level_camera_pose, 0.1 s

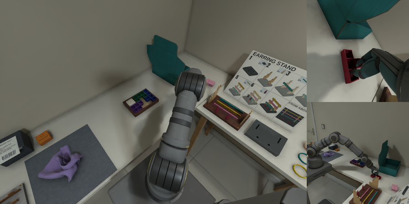R 233 681 670, 0 100 0, 35 0 94, 1, tips 13 29 104, 14 47 105, 6 37 58. Base. Camera 1505, 0 76 65, 100 0 0
R558670418500600500535500594001t500500500i500500500m500500500 B500500500

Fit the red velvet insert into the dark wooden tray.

R558663417500600500534500594000t501513496i502488495m500500498
